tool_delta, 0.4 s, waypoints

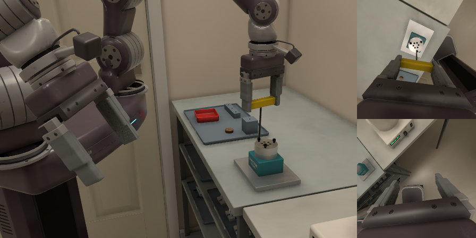R -109 223 433, 48 87 -10, -34 8 -94, 94. L 185 309 823, -1 100 0, -91 -1 -41, 75. Base. Camera 503, -3 38 92, 100 7 0

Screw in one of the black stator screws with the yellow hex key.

R500500500500500500500 L499501508500500500490 B500500500
